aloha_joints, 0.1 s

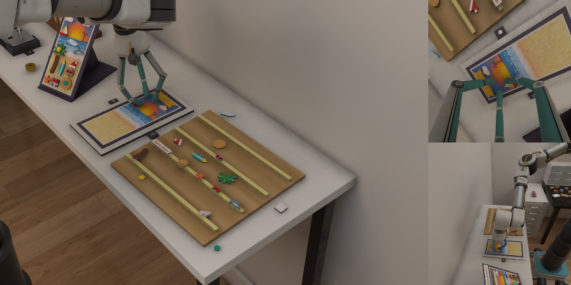R joints 68 -9 -115 71 65 -68 -32, 515 183 27, 14 -7 -99, -55 83 -13, 26, tips 0 -19 199, 17 10 199, -16 9 200. Torso joints 532. Base. Camera -70 -912 925, 45 62 -65, 81 -59 0
[1.188, -0.153, -1.999, 1.239, 1.143, -1.188, -0.558, 0.15, 0.000, -0.019, 0.199, 0.017, 0.010, 0.199, -0.016, 0.009, 0.200, 0.532, 0.000, 0.000, 0.000]

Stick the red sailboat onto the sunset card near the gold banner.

[1.187, -0.155, -1.999, 1.239, 1.142, -1.189, -0.555, 0.15, 0.000, -0.019, 0.199, 0.017, 0.010, 0.199, -0.016, 0.009, 0.199, 0.532, 0.000, 0.000, 0.000]
